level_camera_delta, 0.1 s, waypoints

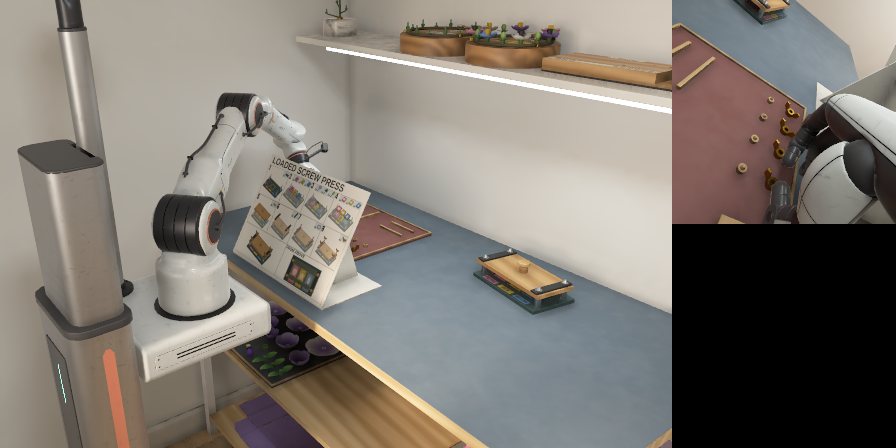R -51 767 1826, 2 100 -3, 52 -4 -85, 9, tips 25 45 154, 25 88 156, 9 62 105, -14 57 94, -30 56 85. Base. Camera 799, 0 38 92, 100 1 0

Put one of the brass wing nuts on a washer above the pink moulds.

R500504500500500500499t500500500i500499500m500500500r500501500l501500500 B500500500
